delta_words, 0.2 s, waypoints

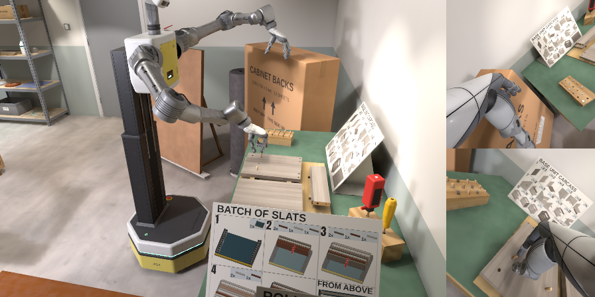R 145 695 1342, 0 100 0, 100 0 -8, 6, tips 16 35 134, 17 67 136, 6 47 80, -11 43 71. L 291 352 1853, -17 99 3, -91 -17 38, 104, tips 9 10 133, 25 -112 135, 7 -113 135, -11 -113 131. Base. Camera 1509, -1 45 89, 100 3 0

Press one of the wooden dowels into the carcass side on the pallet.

R down 9 open 1t500501500i500500500m500500499r500500500 L right 0 B500500500
